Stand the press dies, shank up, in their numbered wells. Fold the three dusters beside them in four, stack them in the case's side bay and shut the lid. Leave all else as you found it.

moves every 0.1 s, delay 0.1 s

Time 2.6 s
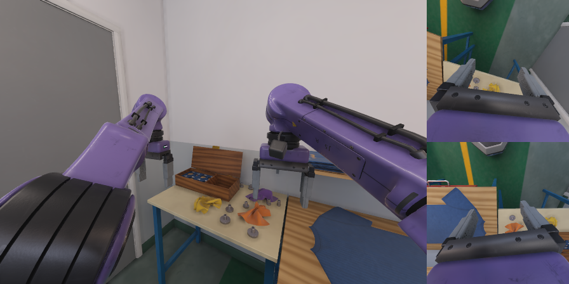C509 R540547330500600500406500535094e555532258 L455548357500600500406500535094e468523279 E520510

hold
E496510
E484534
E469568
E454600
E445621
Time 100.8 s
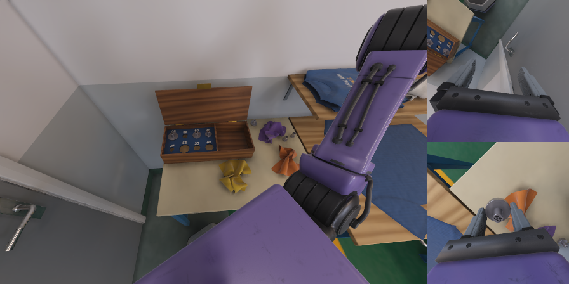C554 R612653322500600500406500535053e577523318 L371533278500600500415500448094e440508241 E469554

hold
hold
hold
R497499501
R494499503500499500500
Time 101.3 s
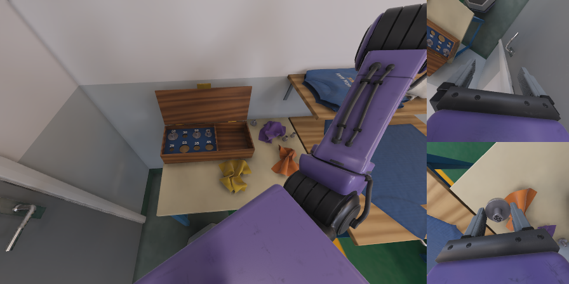C554 R612653322500600500406500535053e576522318 L371533278500600500415500448094e440508241 E469554

R489499506500498500500
R485498510500497500500
R479498514500496500500
R474498518500495500500e480499506
R469499520500495501500e477499507
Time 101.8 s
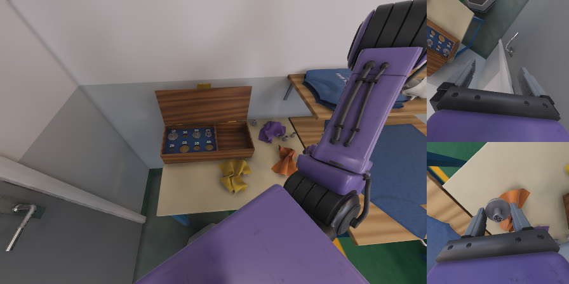C554 R606653326500600500405500531053e572522319 L371533278500600500415500448094e440508241 E469554

R467499522500494501500e475499507
R466499522500494500500e474499506
R465499522501494500500e473500505
R465499522501494500500e472500504
R465498523500493500500
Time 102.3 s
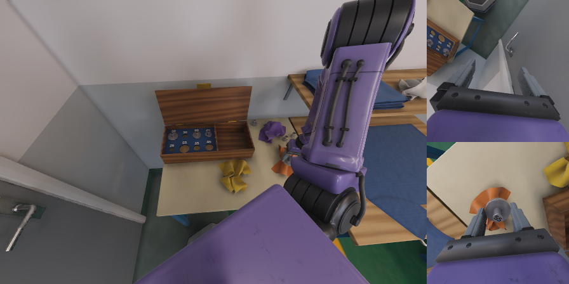C554 R591653336500600500403500522053e560521322 L371533278500600500415500448094e440507241 E469554

R465498523500493500500
R465498522500494501500
R464499520500494501500
R464499519501494501500
R463499517501494500500
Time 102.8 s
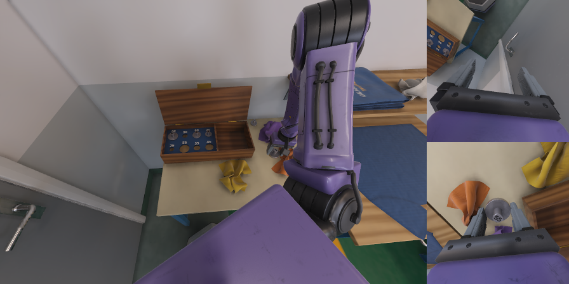C554 R575652347500600500401500512053e547522323 L371532278500600500415500448094e440508241 E469554

R462498516500494500500
R461498514500495500500
R460499512
R460499509500498500500e469504493
R460499507e469504491
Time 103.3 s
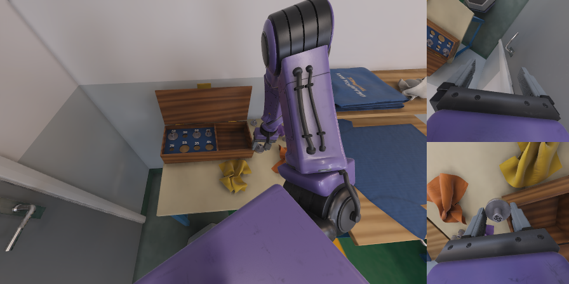C554 R557652353500600500400500505053e534523322 L371533278500600500415500448094e440508241 E469554

R459498506500498500500e470504490
R459498504e473503488
R459498503500498501500e473504488
R459499503e475505488
R459499504500498501500
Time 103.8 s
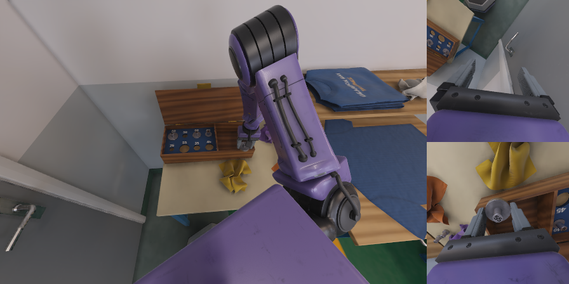C554 R539652356500600500400500502053e520525318 L371533278500600500415500448094e440508241 E469554

R459499503
R459499503501498500500
R459499503e485504490
R459499503500498500500e492502494
R459499503e496501497
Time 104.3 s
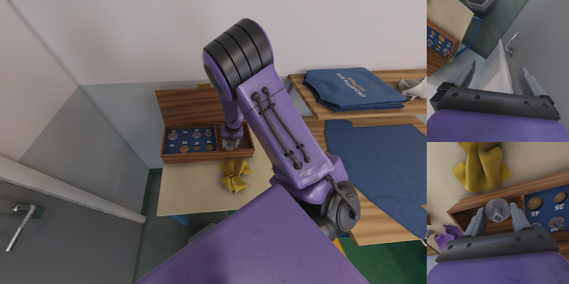C554 R520653357500600500400500500053e510528312 L371533278500600500415500448094e440508241 E469554

R459498504500498500500e497502498
R459499504e497502499
R459498503500498501500e497503500
R458499503500498501500e496505501
R458498503e496506502
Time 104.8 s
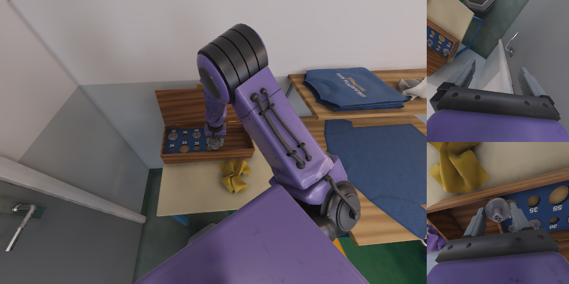C554 R501652359500600500400500497053e508529311 L371533278500600500415500448094e440508241 E469554

R459499503e497507503
R459499503500498500500e497508505
R459499503e497509506
R459498504e497510507
R459499504501498501500e496512507
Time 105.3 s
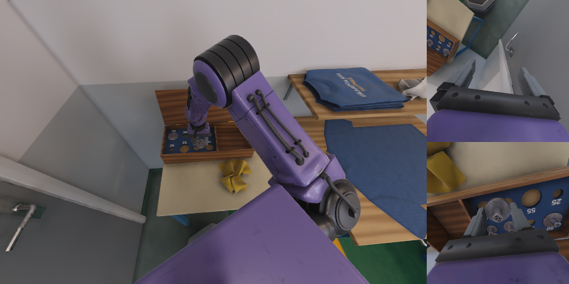C554 R484652360500600500400500495053e506532312 L371533278500600500414500448094e440508241 E469554

R459499504e495514506
R460500503500498500500e494516506
R463504503500499500500e493520507
R467510502e494522509
R479517501500499501500
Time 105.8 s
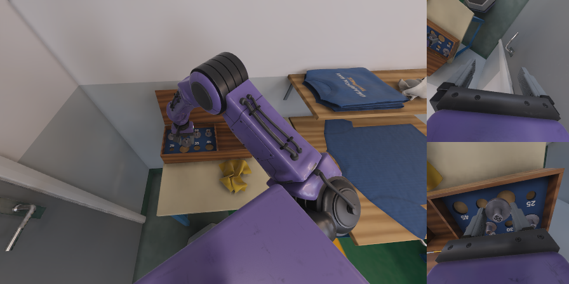C554 R466653362500600500400500493053e503539315 L371533278500600500415500448094e440508241 E469554

R490520501
R498518500
R500512500
R501505500
hold
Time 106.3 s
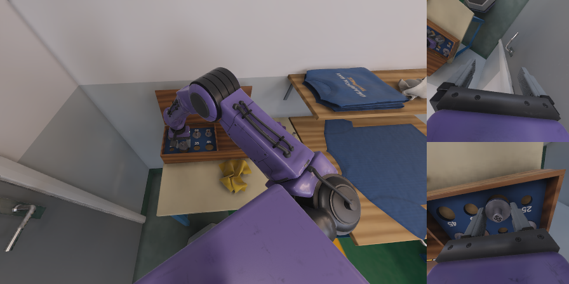C554 R460661362500600500400500492053e502547318 L371533278500600500415500448094e440508241 E469554

hold
hold
R500502499
R500505499
R500509499501500499500
R500510500
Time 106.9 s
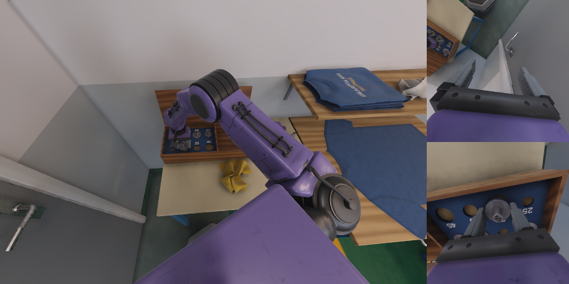C554 R460662362500600500400500492053e501548319 L371533278500600500415500448094e440508241 E469554

R500509500
R500508500
R501505499
R501503499
hold
